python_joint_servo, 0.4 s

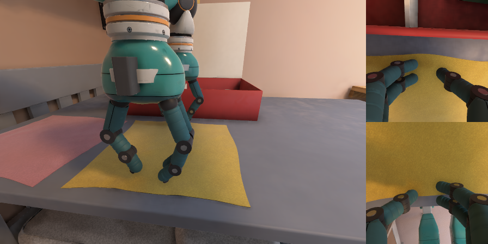R joints 125 26 -94 105 -82 70 13, 361 80 834, -1 0 -100, -1 -100 0, 26, tips 0 -22 145, 12 21 147, -12 21 146. L joints 111 42 -85 77 -85 80 -32, 576 75 830, 0 1 -100, 0 -100 -1, 26, tips 0 22 145, 12 -21 147, -12 -20 147. Torso joints 402. Base. Head 8 22. Camera 190 13 967, 92 13 -37, 14 -99 0
right.servo_j([2.178, 0.458, -1.633, 1.833, -1.435, 1.222, 0.231])
right.gripper.move(0.026)
right.move_thumb(0.000, -0.022, 0.145)
right.move_index(0.012, 0.021, 0.147)
right.move_middle(-0.012, 0.021, 0.146)
left.servo_j([1.932, 0.739, -1.488, 1.347, -1.484, 1.394, -0.552])
left.gripper.move(0.026)
left.move_thumb(0.000, 0.022, 0.145)
left.move_index(0.012, -0.021, 0.147)
left.move_middle(-0.012, -0.020, 0.147)
torso.move(0.402)
base.move(0.000, 0.000, 0.000)
head.move(0.138, 0.384)

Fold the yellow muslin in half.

right.servo_j([2.153, 0.454, -1.652, 1.831, -1.474, 1.198, 0.227])
right.move_middle(-0.012, 0.021, 0.147)
left.servo_j([1.912, 0.741, -1.491, 1.355, -1.496, 1.371, -0.549])
left.move_middle(-0.012, -0.021, 0.147)
